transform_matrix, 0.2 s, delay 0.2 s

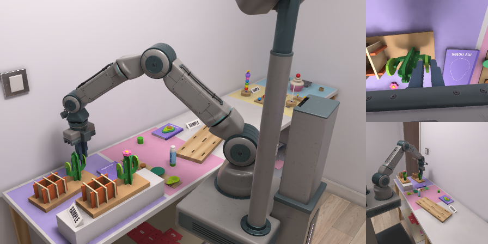R 613 213 109, 0 -1 -100, 0 -100 1, 12. Base. Camera -350 940 831, 51 -74 -45, -82 -58 2
matrix: 1.000 -0.003 0.001 0.613 -0.003 -1.000 -0.006 0.213 0.001 0.006 -1.000 0.109; gripper: 0.012
base: 0.000 0.000 0.000

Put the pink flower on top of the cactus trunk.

matrix: 0.996 -0.088 -0.022 0.595 -0.088 -0.996 0.000 0.230 -0.022 0.002 -1.000 0.167; gripper: 0.049
